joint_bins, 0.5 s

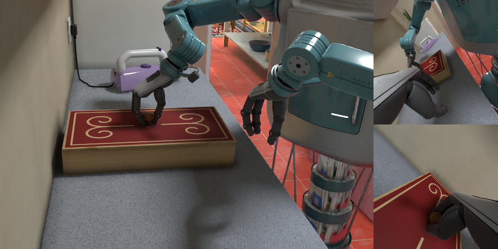R joints 39 75 -54 134 30 -88 93, 393 -363 938, -2 -3 -100, 82 -57 0, 10, tips 15 31 124, 21 61 125, 4 52 125. L joints 81 28 -77 105 98 -67 -33, 384 0 1022, 0 0 -100, 26 97 0, 37, tips 16 -21 124, 21 -72 125, 4 -72 125. Torso joints 344. Base. Camera 1105 478 1404, -66 -64 -40, -71 70 4

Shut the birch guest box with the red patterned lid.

129 128 129 129 129 127 128 91 127 116 128 128 139 128 128 142 127 128 128 128 128 128 128 128 97 128 128 128 128 128 128 128 128 128 128 128 128 128
